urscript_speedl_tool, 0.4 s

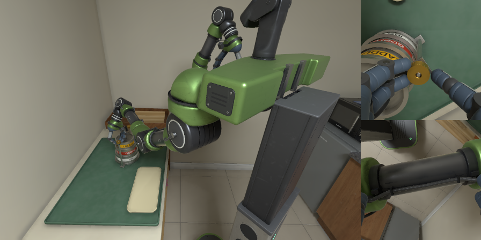R 233 184 843, 0 100 0, -66 0 75, 126, tips 0 -75 146, 12 74 147, -12 74 147. L -372 652 902, 0 100 0, -69 0 -72, 24, tips 0 21 145, 12 -20 147, -12 -20 147. Base. Camera 1697, 2 48 88, 100 -3 0

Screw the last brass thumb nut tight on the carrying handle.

speedl(in_tool([0.000, 0.000, 0.000, 0.00, 0.00, 0.00]), a=5) # right
rq_move(0) # right
set_thumb([0.000, 0.000, 0.000]) # right
set_index([0.000, 0.000, 0.000]) # right
set_middle([0.000, 0.000, 0.000]) # right
speedl(in_tool([-0.003, -0.001, 0.002, 0.02, -0.01, 0.11]), a=5) # left
rq_move(224) # left
set_thumb([0.000, -0.009, 0.000]) # left
set_index([0.000, 0.011, 0.000]) # left
set_middle([0.000, 0.012, 0.000]) # left
set_base([0.000, 0.000, 0.000])
